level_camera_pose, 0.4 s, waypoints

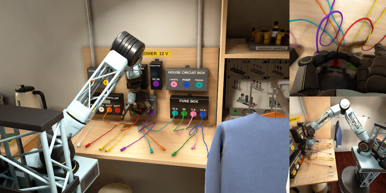R -62 737 1647, 11 97 21, -98 7 17, 0, tips 0 -15 159, 30 113 166, 0 8 161, -30 112 166. Base. Camera 836, -2 35 94, 100 5 0
R484684662511597521402507517000t500500500i500500500m500500500r500500500 B500500500

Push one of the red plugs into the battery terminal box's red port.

R484683661511597522402507517019t500493499i500511492m500512499r500512491
